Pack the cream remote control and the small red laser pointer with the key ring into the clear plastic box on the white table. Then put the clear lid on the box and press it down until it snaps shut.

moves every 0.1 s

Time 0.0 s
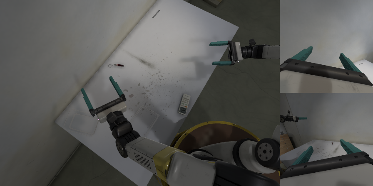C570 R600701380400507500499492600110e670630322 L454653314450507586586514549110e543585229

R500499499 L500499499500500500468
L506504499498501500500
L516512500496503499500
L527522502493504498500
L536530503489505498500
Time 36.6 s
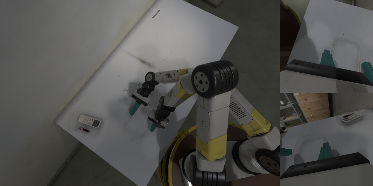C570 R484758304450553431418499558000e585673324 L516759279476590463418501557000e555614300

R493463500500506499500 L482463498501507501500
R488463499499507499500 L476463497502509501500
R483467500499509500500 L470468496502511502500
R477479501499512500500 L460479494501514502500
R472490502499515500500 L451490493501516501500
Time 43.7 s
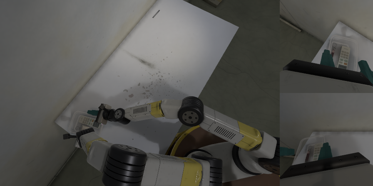C570 R419749307418553521524499597000e554674289 L409749270457590510523500597000e488620239

R505501510 L499502488
R503505507 L500507493
R502507502 L500507497
R502506498 L501505501
R502503496 L502502503
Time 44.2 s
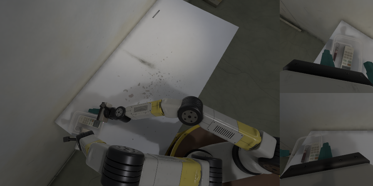C570 R419752309418553520524499597000e555676290 L408753268457590510523500597000e487621238

R501500495 L502500503
R501498495 L502498502
R501496496 L502497502
R502494497 L502495501
R502493498 L501493501
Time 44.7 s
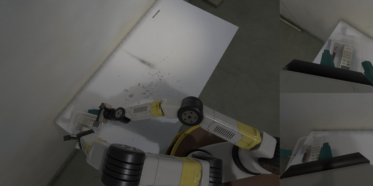C570 R419750308418553521524499597000e555675290 L408752269457590510523500597000e487621239

hold
hold
hold
R502501498 L502501500
R502503498 L502503500
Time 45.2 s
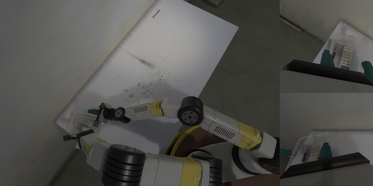C570 R419751308418553521524499597000e555675290 L408752269457590510523500597000e488621239

R502504498 L501503501
R502503499 L501503500
R503501502 L501502497
R504498505 L501499493
R505488508 L501488490
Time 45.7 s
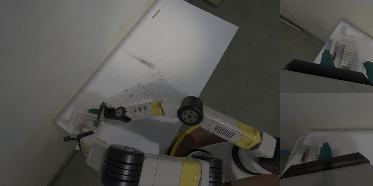C570 R420751309418553520524499597000e555676291 L408752267457590510523500597000e487621239

R509477508500500500540 L504476488500500500540
R523471508500500500540 L515470482500500500540
R535469509500500500540 L526469476500500500540
R537465511499500500540 L528466475500500500540
R533464510499499500540 L524466475500500500540
